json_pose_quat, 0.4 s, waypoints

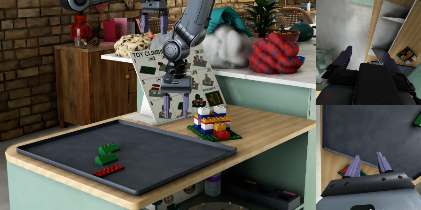R 167 -327 115, 0 0 -100, -58 82 0, 49. L 546 118 326, 0 0 -100, 0 -100 0, 94. Base. Camera -1076 -1389 540, 72 66 -24, 68 -74 0
{"right": {"position": [0.167, -0.327, 0.115], "rotation": [0.000, -0.302, 0.953, -0.001], "gripper": 0.049}, "left": {"position": [0.546, 0.118, 0.326], "rotation": [0.000, 1.000, 0.000, 0.000], "gripper": 0.094}, "base": [0.000, 0.000, 0.000]}

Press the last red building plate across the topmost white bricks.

{"right": {"position": [0.025, -0.331, 0.102], "rotation": [-0.002, -0.174, 0.985, -0.001]}}
